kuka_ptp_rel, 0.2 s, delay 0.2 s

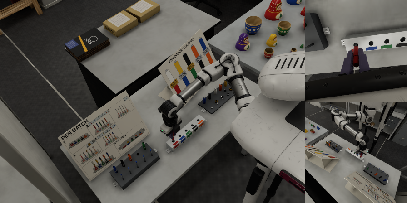R joints 40 100 -96 127 -86 80 -98, 594 150 111, 0 0 -100, 8 -100 0, 13. Torso joints 659. Base. Camera -41 640 1362, 54 -35 -77, -66 -74 -13

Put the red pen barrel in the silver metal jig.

PTP_REL {A1 -0.43, A2 -1.00, A3 -2.01, A4 -0.29, A5 -1.96, A6 -1.02, A7 0.31}
GRIP(0.0)
